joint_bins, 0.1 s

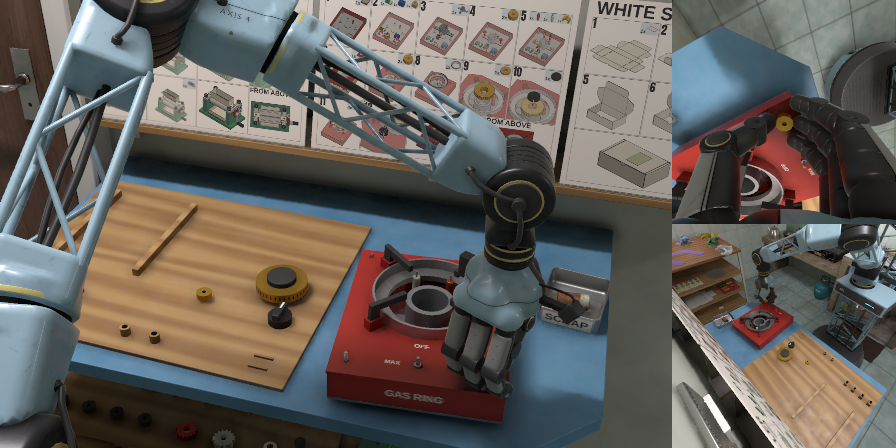R joints -15 55 -67 108 59 62 123, 594 -328 88, -1 0 -100, -94 35 1, 22, tips 0 -23 176, 30 16 177, 0 23 179, -30 16 177. Torso joints 474. Camera -261 -446 857, 78 31 -55, 37 -93 0

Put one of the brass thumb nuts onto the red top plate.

128 128 128 128 128 128 128 45 128 126 128 128 131 128 128 130 128 128 131 128 128
